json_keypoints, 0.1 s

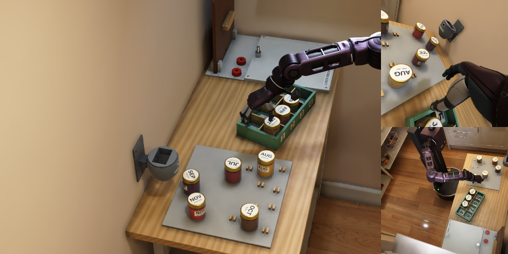R 562 -222 145, 0 -1 -100, 79 61 0, 63, tips 12 1 105, 20 77 105, 6 77 105, -8 34 55, -18 33 50. Base. Camera 37 1151 1417, 37 -66 -66, -89 -45 -4
{"arm": {"points": [561.6, -221.4, 264.8, 529.3, -247.9, 144.9, 595.0, -196.7, 144.8], "thumb": [12.4, 1.2, 104.6], "index": [20.0, 77.3, 105.4], "middle": [5.6, 77.0, 105.2], "ring": [-8.0, 33.8, 55.1], "little": [-18.0, 32.9, 50.1]}, "base": [0.0, 0.0, 0.000]}

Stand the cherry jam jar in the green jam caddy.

{"arm": {"points": [569.9, -166.1, 270.4, 535.5, -189.6, 150.3, 604.3, -142.0, 150.4], "thumb": [12.5, 1.1, 104.6], "index": [19.9, 76.8, 105.3], "middle": [5.5, 77.2, 105.2], "ring": [-8.0, 33.8, 55.2], "little": [-17.8, 33.1, 50.2]}, "base": [-0.2, -0.2, 0.000]}
